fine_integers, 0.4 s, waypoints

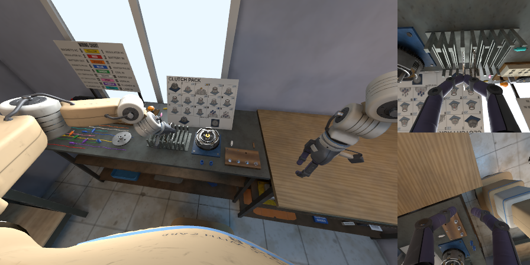R 362 -323 992, 0 0 -100, -92 39 0, 27, tips 0 -22 146, 0 22 146. L 520 225 927, 59 0 -81, 0 100 0, 0, tips 0 6 145, 0 -5 146. Base. Head 8 49. Camera 95 10 1440, 64 9 -76, 14 -99 0
36166,-32328,99215,-17407,26124,36,2733,0,-2219,14576,0,2174,14647,51951,22514,92666,47,25134,-44,0,0,570,14460,0,-545,14562,0,0,0,1380,8590

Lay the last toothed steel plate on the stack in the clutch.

36169,-32351,99212,-17408,26125,33,2759,0,-2128,14527,0,2194,14635,51480,21922,99084,-1039,24737,-1924,0,0,-2100,12658,0,3448,11480,1,0,-1,1355,8598
